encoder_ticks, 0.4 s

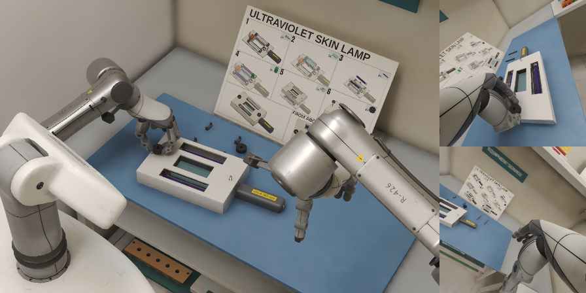R joints 73 64 -39 130 -109 102 -107, 488 -168 368, 0 0 -100, 100 0 0, 104, tips 9 -10 133, 25 112 135, 7 113 135, -11 113 131. L joints 27 40 -11 93 64 -78 -30, 663 349 74, 0 1 -100, -64 77 1, 19, tips 16 -33 134, 26 -69 135, 7 -68 135, -11 -45 62. Torso joints 816. Base. Camera -279 -514 1315, 58 42 -70, 60 -80 2
2877,2780,1601,3522,809,3203,833,104,9,-10,133,25,112,135,7,113,135,-11,113,131,2354,2506,1920,3104,2773,1163,1709,19,16,-33,134,26,-69,135,7,-68,135,-11,-45,62,816,0,0,2048

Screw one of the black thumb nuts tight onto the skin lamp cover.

2878,2781,1602,3524,810,3205,835,104,9,-10,133,25,112,135,7,113,135,-11,113,131,2444,2529,1882,2964,2964,1061,1383,21,16,-32,134,26,-70,135,7,-69,135,-11,-44,64,816,0,0,2048
